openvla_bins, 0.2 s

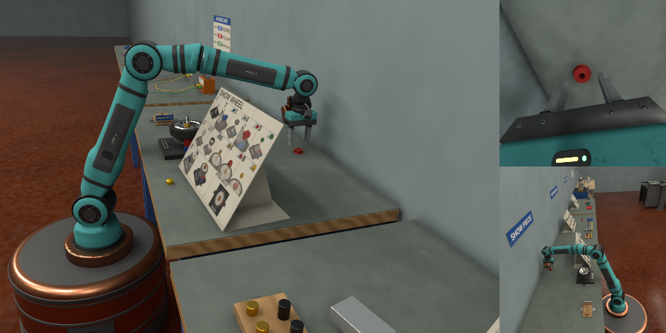R 184 -90 1466, -4 92 40, -93 11 -35, 55. Base. Camera 535, 4 -92 -40

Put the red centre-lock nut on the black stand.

128 139 132 129 129 129 128 128 128 128
